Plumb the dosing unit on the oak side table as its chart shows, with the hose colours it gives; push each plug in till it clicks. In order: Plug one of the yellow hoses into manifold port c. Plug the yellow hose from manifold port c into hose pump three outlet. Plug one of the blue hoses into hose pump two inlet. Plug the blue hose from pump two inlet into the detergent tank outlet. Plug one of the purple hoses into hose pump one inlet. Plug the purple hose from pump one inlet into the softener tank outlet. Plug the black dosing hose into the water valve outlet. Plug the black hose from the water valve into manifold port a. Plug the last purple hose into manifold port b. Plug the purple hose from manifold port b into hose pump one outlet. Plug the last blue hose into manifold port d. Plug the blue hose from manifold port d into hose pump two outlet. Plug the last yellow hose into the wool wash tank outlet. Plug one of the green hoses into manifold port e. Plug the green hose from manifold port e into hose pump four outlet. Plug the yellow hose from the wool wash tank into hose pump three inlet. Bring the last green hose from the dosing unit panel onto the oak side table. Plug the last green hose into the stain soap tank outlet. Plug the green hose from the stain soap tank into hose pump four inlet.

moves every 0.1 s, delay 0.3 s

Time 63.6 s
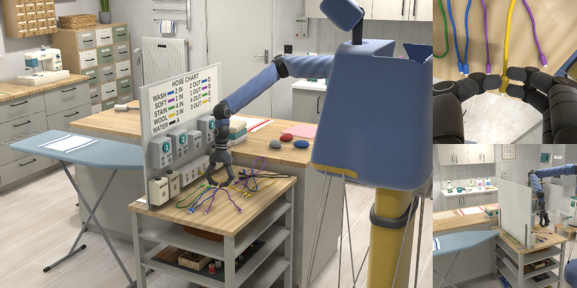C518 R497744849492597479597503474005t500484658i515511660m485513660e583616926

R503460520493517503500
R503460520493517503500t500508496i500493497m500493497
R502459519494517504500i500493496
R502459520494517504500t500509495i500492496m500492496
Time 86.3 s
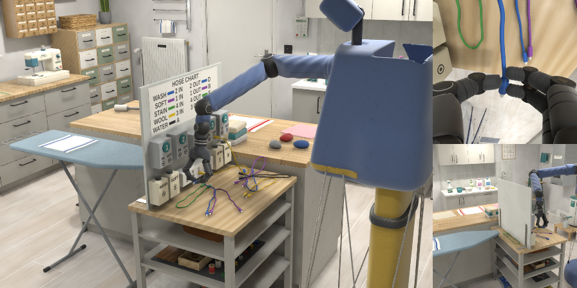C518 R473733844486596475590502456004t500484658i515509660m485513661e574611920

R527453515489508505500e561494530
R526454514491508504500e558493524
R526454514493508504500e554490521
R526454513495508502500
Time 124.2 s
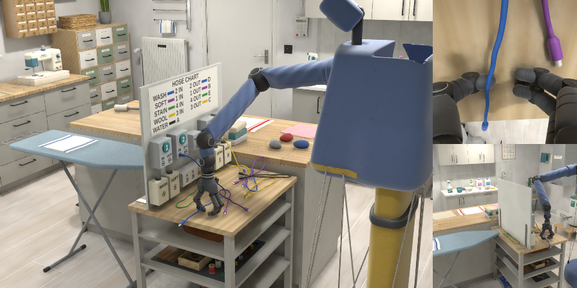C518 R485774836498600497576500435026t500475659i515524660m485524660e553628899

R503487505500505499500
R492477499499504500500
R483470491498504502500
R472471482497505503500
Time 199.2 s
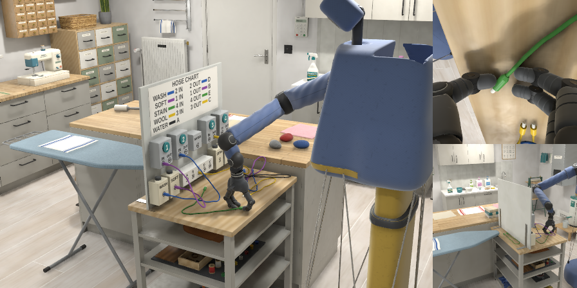C518 R523775844508599509422501562027t500474659i515525659m485523660e584661912

Ri500500501
Ri500499501
hold
Rt500492500i500507501m500508500
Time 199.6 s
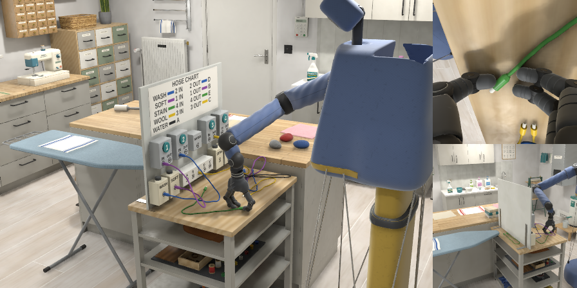C518 R523775844508599509422501562028t500475659i515527659m485523660e584661912

Rt500488501i500513502m500512501
Ri500515502
Ri500513503
Ri500510503
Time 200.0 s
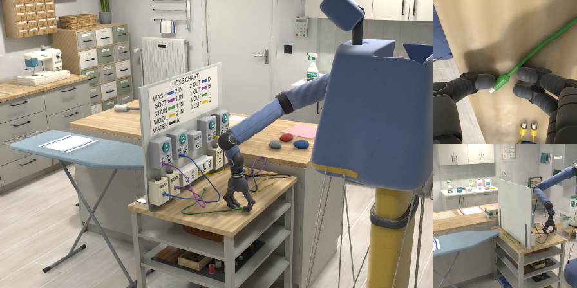C518 R523775844508599509422501562038t500469659i515530659m485529661e584661912

R500500499
Ri500506503
Ri500505503
R500498499500499499500
R500494499501495499500i500504504e490485502
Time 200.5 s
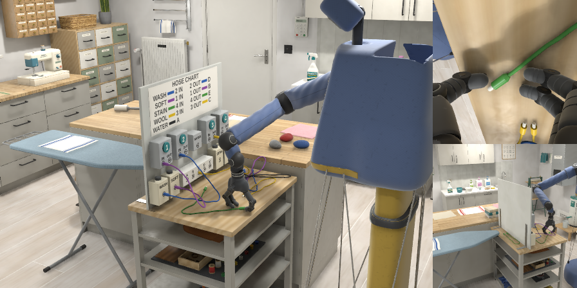C518 R523774844508599509422500562051t500463660i515538660m485535661e584661912

R500489499501491499500e484473503
R500485499501490499500i500500501e483468504
R502481501501487500500i500495498e485463506
R506474506501481500500i500494498e488452511
R509467513501475500500e492441515
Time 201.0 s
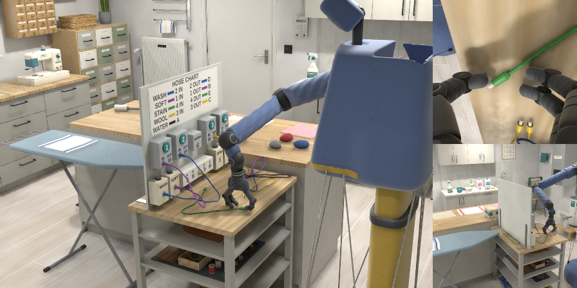C518 R523772844508599510417500556053t500463660i515542664m485535661e580655912

R511465518500473499500e502444518
R511465521499472499500
R512464528499470499500
R513463535500469499500
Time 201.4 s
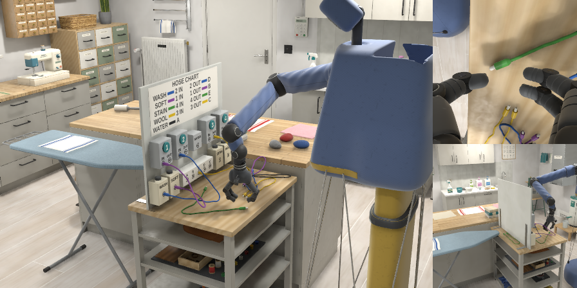C518 R525760848503599514404499527050t500463660i515536662m485535661e575629918

R513463539500468499500e545466530
R513464540500468500500e551467529
R513465541500468500500e555470526
R512467542500468499500e558474525
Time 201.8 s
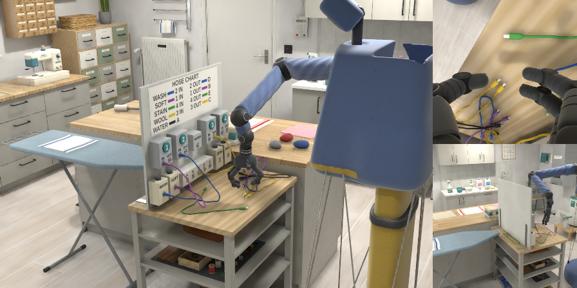C518 R530745861497599514402500482050t500463660i515536662m485535661e591614930

R510470544500467499500e559479521
R508475545500467500500e558483518
R504481546500468500500
R501485546500468500500e549497510
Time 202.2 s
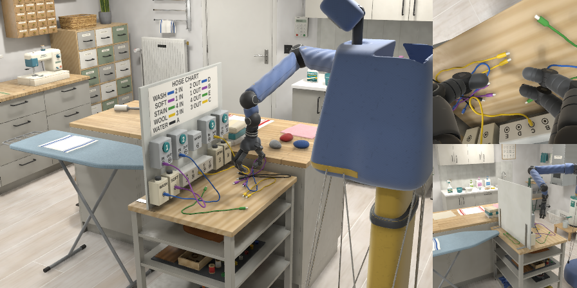C518 R534732877492599511418500443050t500463660i515536662m485535661e608605939

R499490546501468500500
R498494548501468500500
R497495549500468500500
R497496549500468500500
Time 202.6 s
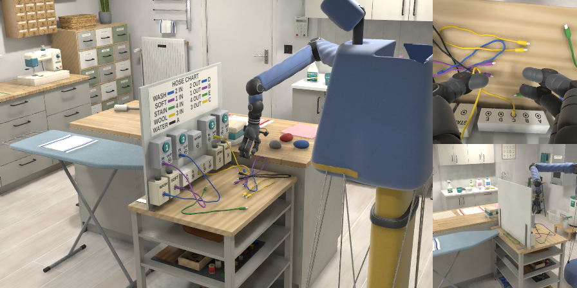C518 R536724900488599505460500408050t500463660i515536662m485535661e635599945

R496496550500468501500e515494501
R496496550501468501500
R496496544501472501500
R497496534501478500500
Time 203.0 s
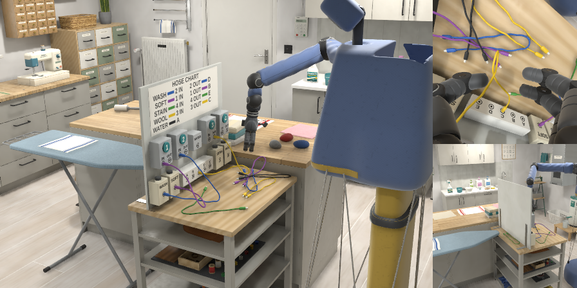C518 R535722921487599499507499400050t500463660i515536662m485535661e644597946

R499497521501486500500
R500498507501494500500
hold
R500498498
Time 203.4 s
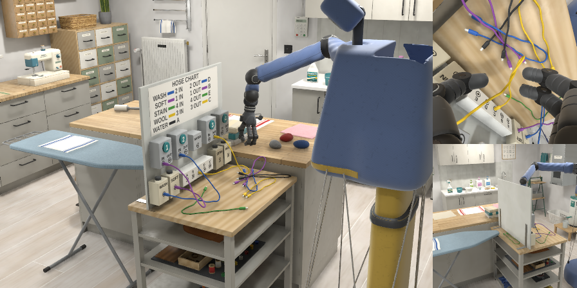C518 R533721939488599494543500410050t500463660i515536662m485535661e644596946

hold
R500504499500501500500t500508499i500491498m500492499
R500514498500503501500t500512499i500488498m500488499
R499526498500505501500e494512500
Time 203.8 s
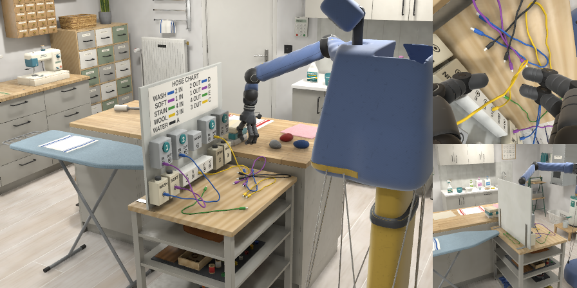C518 R533721940488599494546500411050t500463660i515536662m485535661e644596946

R498535498500507501500m500494499
R498540498500509501500t500501499i500499499m500500499
R499541498500509502500t500503498i500498498m500498498
R499535497500507502500t500498500i500499500m500499500
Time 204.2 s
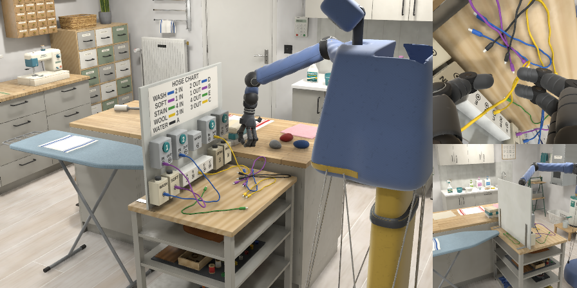C518 R533730940487599494541500409029t500474659i515525660m485524660e642600946

R499527498500506501500t500501499i500496499m500496499
R499515498501504501500t500499501i500501501m500501501e494509499
R500506498t500501501i500500501m500501501
hold
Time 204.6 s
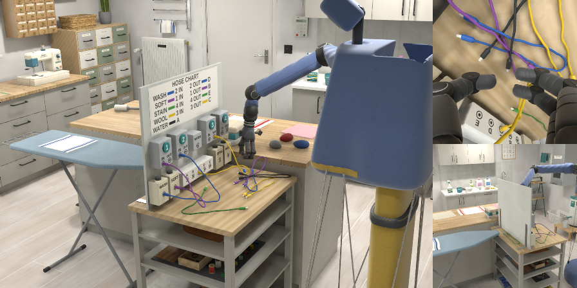C518 R532746940486599495530500405026t500475658i515524659m485523659e639609946

hold
hold
R498509496500499498500
R496521493501499495500
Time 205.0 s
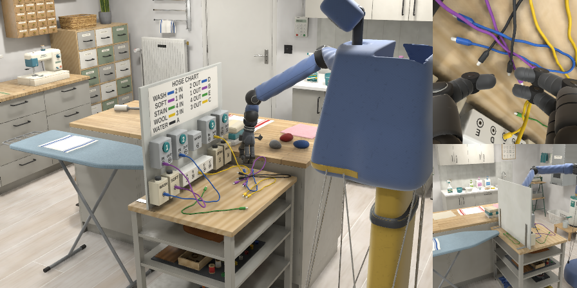C518 R532750940485599496528501404026t500475659i515523660m485523660e639609946

R494532490502498493500
R495536489502498493500
R496532492502498495500e467517491
R498524495
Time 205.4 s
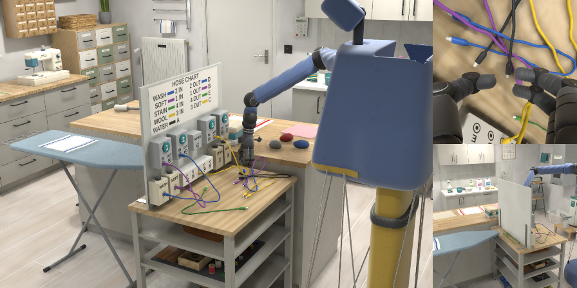C518 R530756938489599497529500404025t500475659i515523660m485523660e629613944

R500516497501500499500
R502513497
R500506499
hold
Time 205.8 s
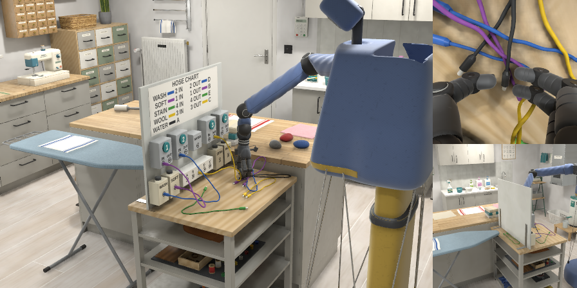C518 R529769936496600498531499405025t500475659i515523660m485523660e620619941

hold
hold
hold
R500499500500500501500t500505500i500495500m500495500
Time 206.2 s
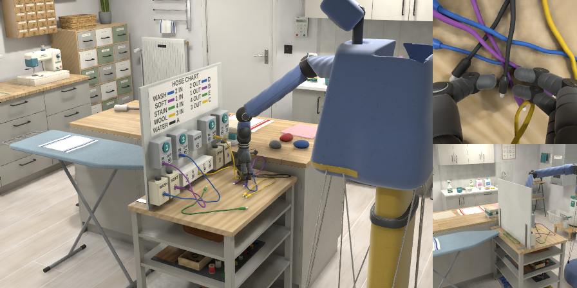C518 R529772936497600498531499405025t500475659i515523660m485523660e619620941

R499499501
Rm500495500
R500499500500501501500t500503500i500495500m500495500
R501499500500501502500t500503500i500495500m500495500
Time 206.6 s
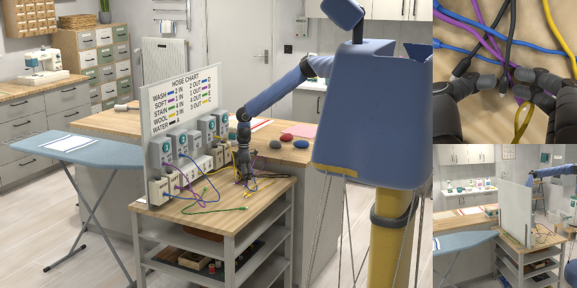C518 R529772936496600498531499405024t500476659i515523660m485523660e619620941

R501499499t500503500i500495500m500495500
Rt500503500i500495500m500495500
Rt500504500i500495500m500495500
Rt500499500i500495500m500495500
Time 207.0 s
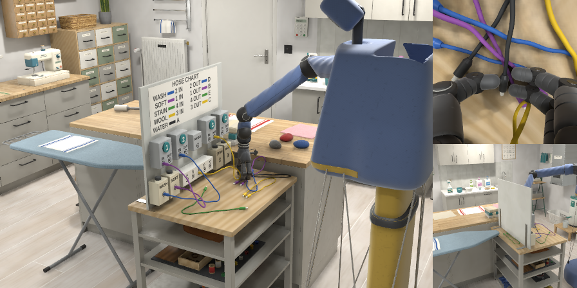C518 R529772937494600498530500405013t500482659i515518660m485515660e621621941

Rt500500499i500499500m500499499
Rt500506496i500496498m500494496
Rt500512494i500492496m500491495
Rt500514492i500489494m500488493
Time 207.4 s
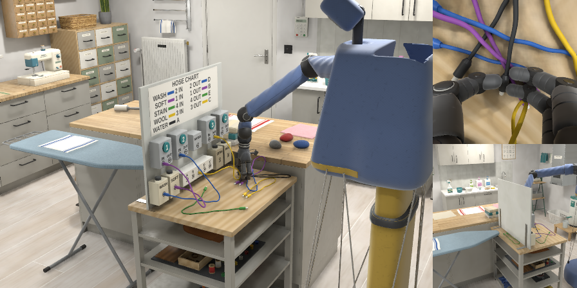C518 R529772936494600498530500405008t500483660i515515660m485512661e621621941

hold
Rt500514492m500486493
hold
Ri500491496
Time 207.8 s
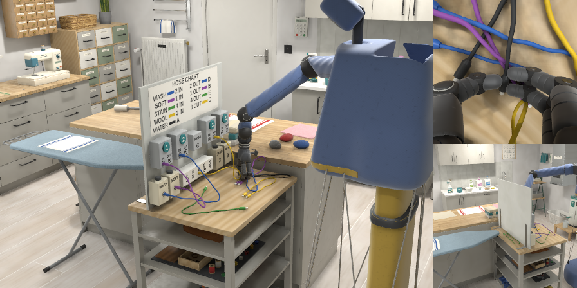C518 R529772936494600498530500405006t500484659i515512659m485513661e621621941

hold
hold
hold
hold
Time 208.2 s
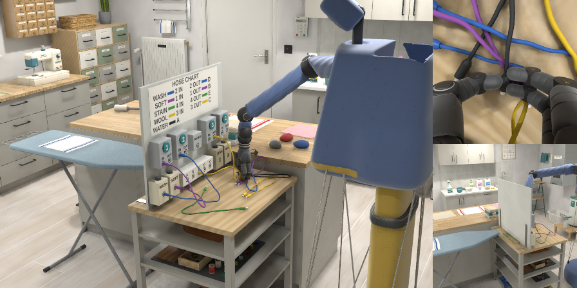C518 R529772936494600498530500405005t500485659i515512659m485513662e621621941

hold
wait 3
R498493502
R496489504500502500500t500512493i500492496m500487493
R494491503500505501500
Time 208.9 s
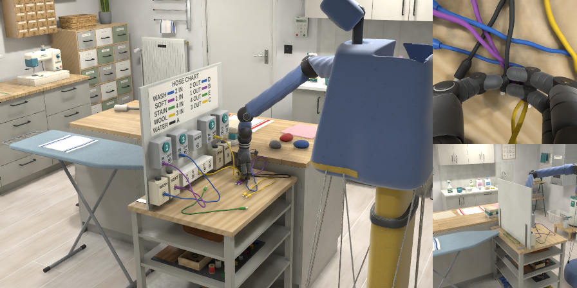C518 R529772936494600498530500405005t500485659i515512660m485513662e621621941

R494496501500507502500t500511493i500493496
R494499501500507502500
R494499501499508501500
R494499501499508501500t500511494m500488494
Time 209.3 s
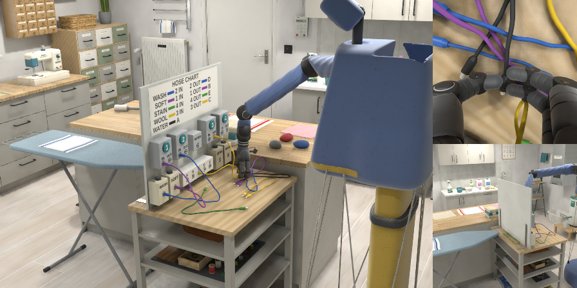C518 R527770938493600498524500403005t500485659i515512660m485513662e621620941

R494499501500508502500
R494500501500508502500
R495500501500508502500
R494499501500508502500e497504499
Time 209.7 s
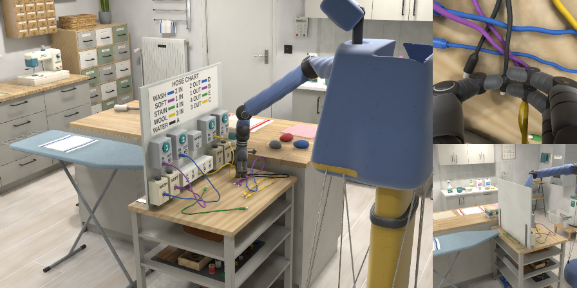C518 R524770939491600498513499401005t500485659i515512660m485513662e622622941

R494499501500508502500e497504499
R494499501500508502500e497505499
R495501501499507502500
R496504501499505501500
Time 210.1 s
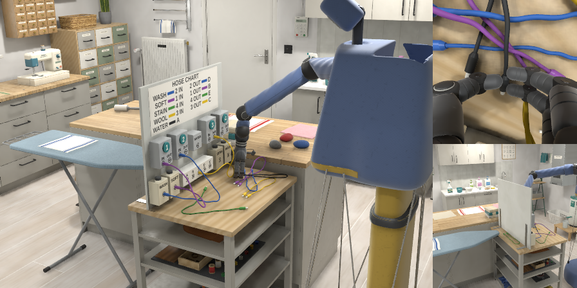C518 R521771940488599499501499400005t500485660i515512660m485513662e621623941

R498507500500503501500
R499505499
R500501499501501500500
hold
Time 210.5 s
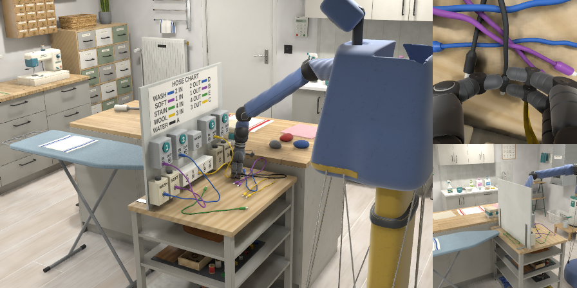C518 R519773941486599499493498400005t500485660i515512660m485513662e621625940

R500499499500500500500
hold
hold
Rt500509494i500495497m500490494
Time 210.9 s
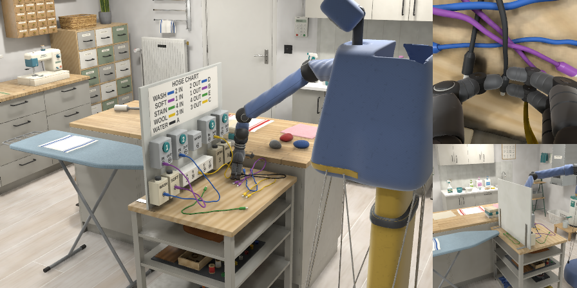C518 R519773941486599500492498400005t500485659i515511660m485513662e621626940

Rt500501497i500502499m500498497
Rt500493500i500509500m500507498
Rt500490501i500512501m500510499
Rt500490502i500511502m500511500
Rt500495500i500506501m500509500
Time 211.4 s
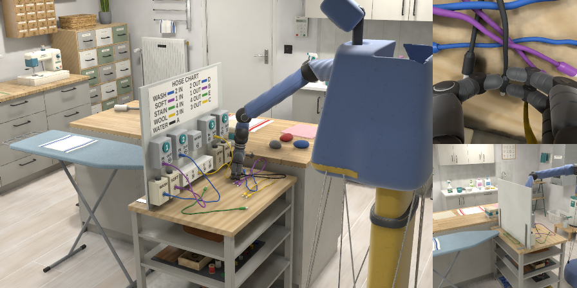C518 R519774941486599499492498400006t500484659i515512659m485513661e621626940

R501498498i500502500m500506500
hold
hold
hold
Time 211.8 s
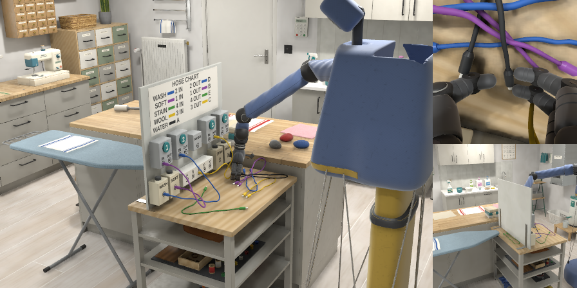C518 R519774941486599499492498400027t500475659i515523660m485525660e621626940

Rm500499500
R500499499
Rm500498500
R501499499m500498500
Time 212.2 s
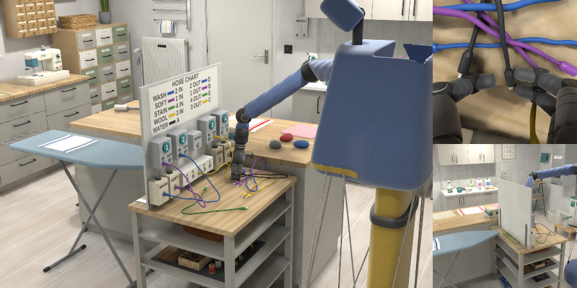C518 R519774941486599499492498400028t500475659i515523660m485527660e621626940

R501500499m500498500
Rm500498500
R500500498m500498500
R500501498t500501500
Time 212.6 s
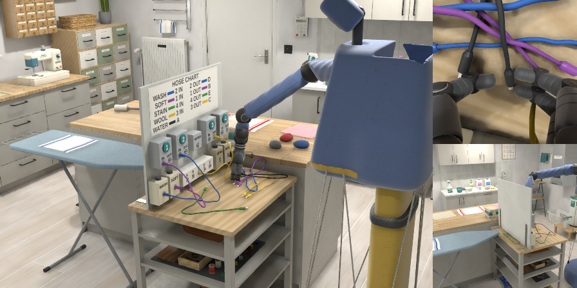C518 R519774941486599499492498400027t500475659i515523660m485525660e621626940

hold
hold
hold
R504499498501498500500
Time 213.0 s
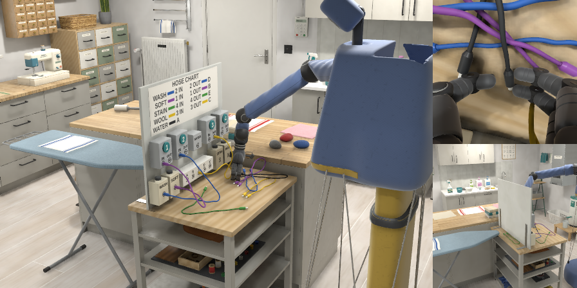C518 R519774941486599499492498400025t500475659i515523659m485523660e621626940

R507498496501496500500i500502502
R506498497501495500500
R504499498500494500500
R502500498500494500500m500501500
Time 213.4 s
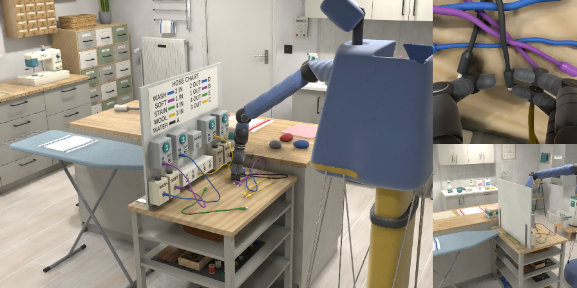C518 R520774941486599499493498400025t500475659i515523659m485523660e621626940

R502500499500493500500
R502500499501493500500
R503500499501493501500
R503501498500493501500
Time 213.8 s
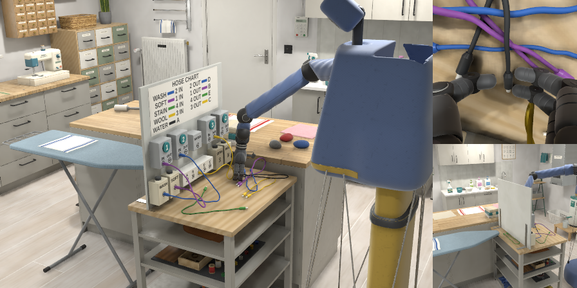C518 R521774940486599497503498400025t500476659i515523660m485523660e622625941

R503501499500494500500
R502501499
hold
hold
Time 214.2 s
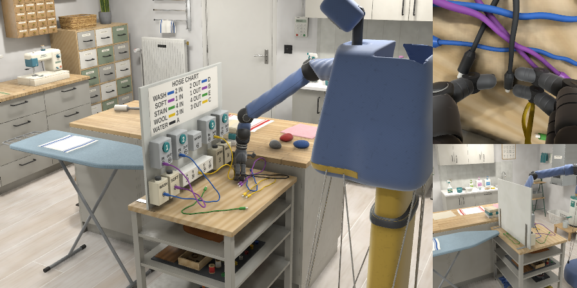C518 R522774940486599496512498401026t500476659i515524660m485524660e622625941

hold
R506501497
R509501496
R508501496
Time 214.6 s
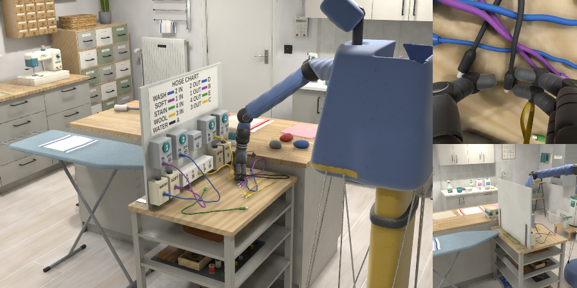C518 R522774940487599496514498401026t500476659i515524660m485524660e622624941

hold
hold
Ri500503502
R502500499t500504500i500497502m500496500
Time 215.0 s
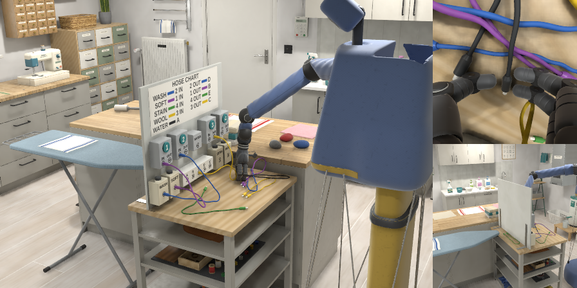C518 R524774939487599496515498401025t500476659i515522659m485524660e624624941

R502500499500499498500t500505500i500496501m500495500
R502499499501499495500m500495500
R501499500501500494500t500504500i500495500m500495500
R500498499501500494500i500495500m500495500
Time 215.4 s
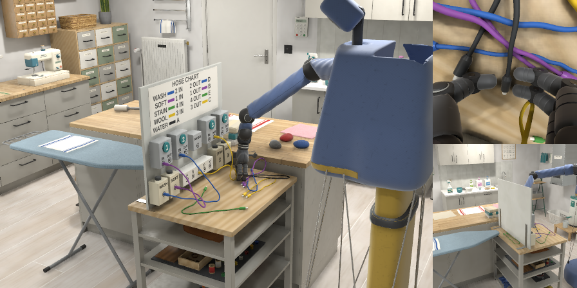C518 R524774939487599496515498401022t500477659i515522660m485522660e624624941

R501498499501500494500t500503500i500495500m500495500
R500497498501500494500t500503500i500495500m500495500
R500497499501500496500t500499500i500494500m500500499e484499495
Ri500494499m500501499e490499497
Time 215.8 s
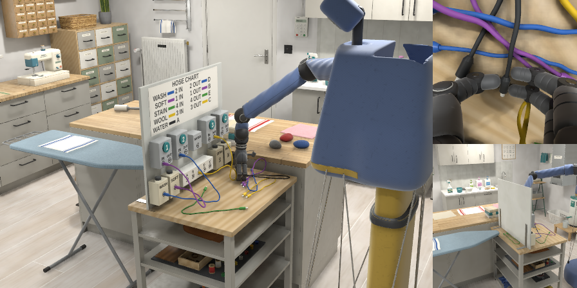C518 R525774939496600497515497401012t500482659i515517661m485516660e616624939

R501498499i500494499
Rt500500499i500494499
Rt500502499i500499499
Rt500507497i500496497m500496499
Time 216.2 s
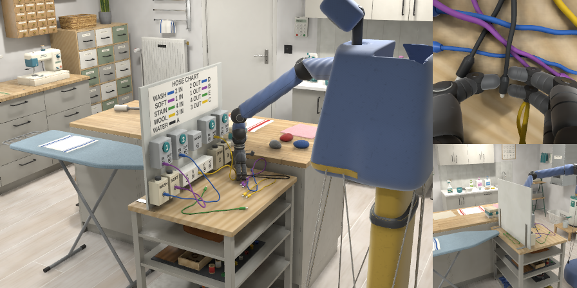C518 R525774939500600497515497401011t500481659i515512661m485515660e613623938

Rt500512494i500492495m500492497
Rt500514492i500489494m500489495
hold
Rt500513493i500489494
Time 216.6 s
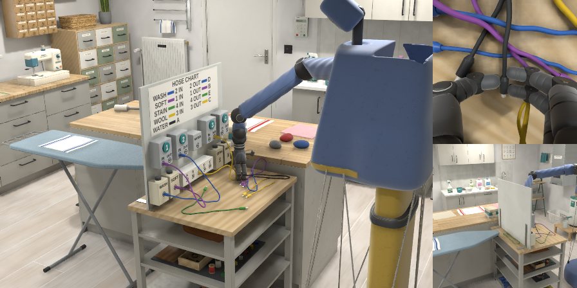C518 R525774939500600497515497401008t500483658i515511660m485515660e613623938

hold
hold
Rm500490495
hold
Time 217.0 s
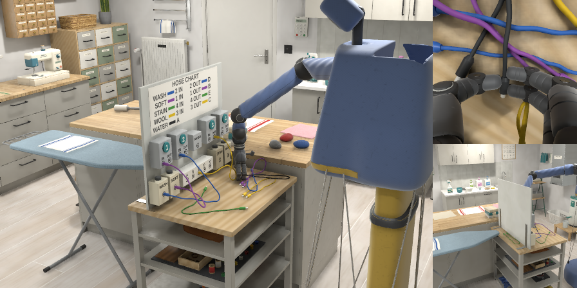C518 R525774939500600497515497401006t500484658i515511660m485514659e613623938

hold
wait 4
R500497499500500502500
R501496499501500504500t500511494i500490495m500491496
R502495499501500506500m500492496
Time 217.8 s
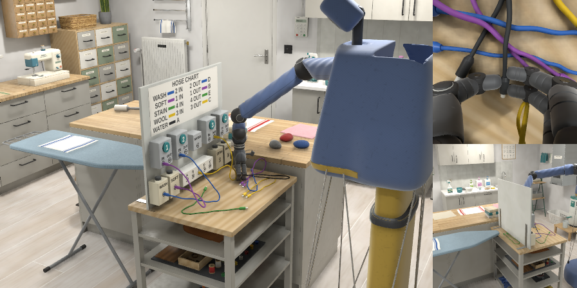C518 R525774939500600497515497401006t500484658i515511660m485514659e613623938

R501494499500500506500t500510495
R501494499500500506500i500491496
R501493499500500505500m500492497
R501485498500500504500
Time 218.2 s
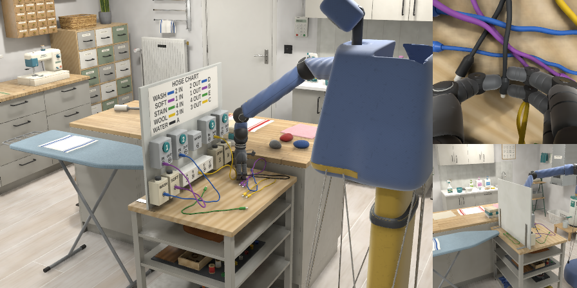C518 R525773939494600498515499401006t500484658i515511660m485514659e619622940

R502474498500500503500
R513464499500499503500t500509495
R525458498500497502500e538477509
R533457498499496503500e545478508
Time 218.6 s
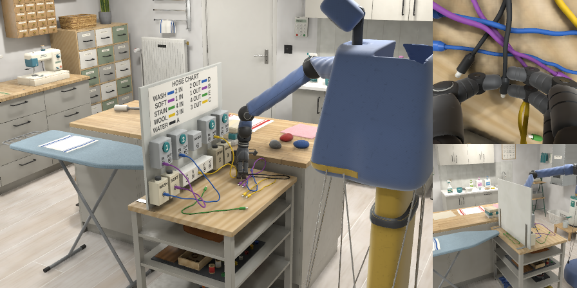C518 R525768939487599498515500401006t500484658i515511660m485514660e627619943

R534457497499496504500e552481506
R533455496498496506500e558481504
R530454494497496509500
R525451493496496511500
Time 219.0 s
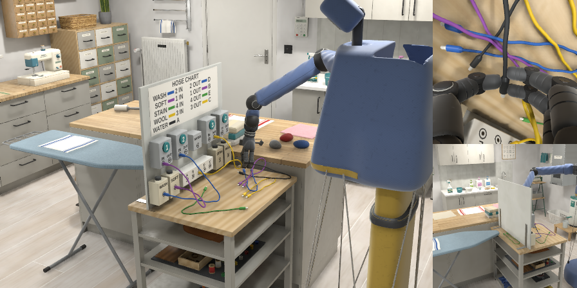C518 R536752939483598497519501402006t500484658i515511660m485514660e647610946

R523450492495496513500
R521450492495496514500e568493489
R522450492496496514500
R521449491496495512500
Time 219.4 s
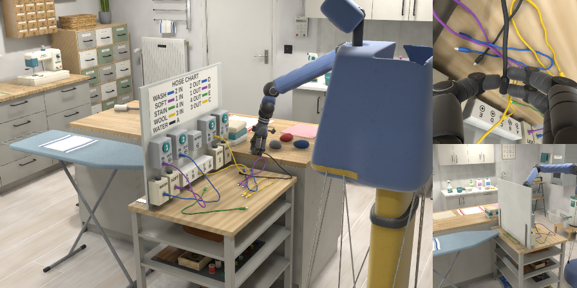C518 R546734937471596494524501403006t500484658i515511661m485514660e669605946

R520449491496495510500
R516448492497496506500
R512447493499496502500
R505445494499495500500
